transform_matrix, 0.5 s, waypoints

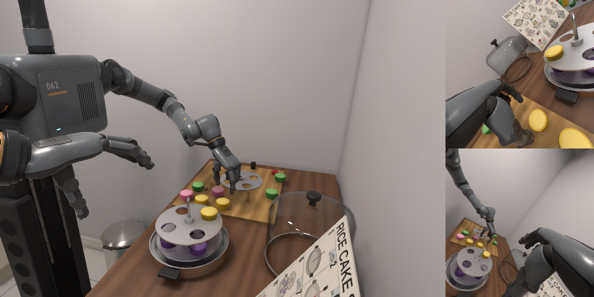R 435 -289 332, 25 44 -86, 44 75 50, 96, tips 17 -13 122, 29 106 123, 6 107 125, -18 107 121. L 528 178 96, 1 0 -100, -86 51 -1, 39, tips 17 -8 124, 27 -84 125, 6 -44 75, -13 -40 66. Base. Camera 705 -627 544, -22 91 -35, 97 24 1
right matrix: -0.864 0.436 0.252 0.435 0.503 0.745 0.438 -0.289 0.003 0.505 -0.863 0.332; gripper: 0.096; thumb: 0.017 -0.013 0.122; index: 0.029 0.106 0.123; middle: 0.006 0.107 0.125; ring: -0.018 0.107 0.121
left matrix: -0.506 -0.862 0.013 0.528 -0.862 0.506 -0.003 0.178 -0.004 -0.013 -1.000 0.096; gripper: 0.039; thumb: 0.017 -0.008 0.124; index: 0.027 -0.084 0.125; middle: 0.006 -0.044 0.075; ring: -0.013 -0.040 0.066
base: 0.000 0.000 0.000

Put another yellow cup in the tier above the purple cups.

right matrix: -0.864 0.436 0.252 0.435 0.503 0.745 0.437 -0.290 0.003 0.505 -0.863 0.332
left matrix: -0.506 -0.863 0.013 0.521 -0.863 0.506 -0.001 0.169 -0.006 -0.012 -1.000 0.041; thumb: 0.017 -0.007 0.124
